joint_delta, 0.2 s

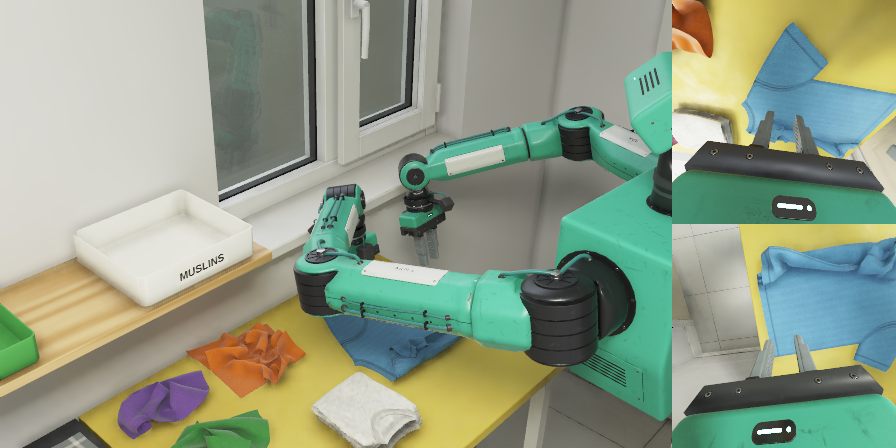R joints 88 22 -105 71 104 -86 41, 649 -127 893, -26 -2 -97, -11 99 1, 30. L joints 79 19 -88 68 92 -93 56, 652 85 889, -26 -2 -97, 10 -99 -1, 30. Torso joints 649. Base. Camera -435 1129 1907, 65 -58 -49, -67 -75 0

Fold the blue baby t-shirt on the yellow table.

R503500496502503502500500
